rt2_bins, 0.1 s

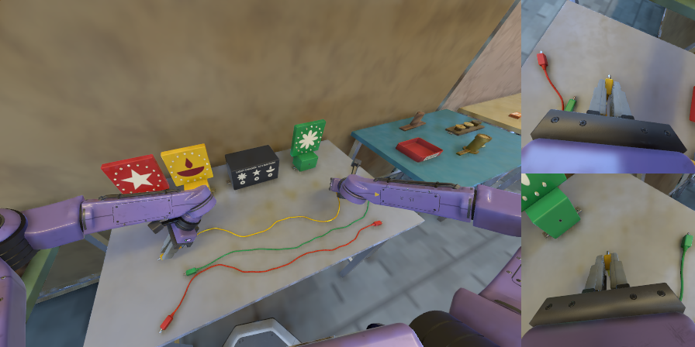R 568 -413 866, 68 -26 -68, -36 -93 0, 13. L 391 234 866, -28 61 -74, 91 41 0, 13. Base. Head -9 44. Camera 131 -13 1411, 71 -12 -70, -16 -99 0

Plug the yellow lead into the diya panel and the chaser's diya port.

0 132 137 130 128 129 133 255 134 126 129 128 128 113 255 128 128 128 128 128
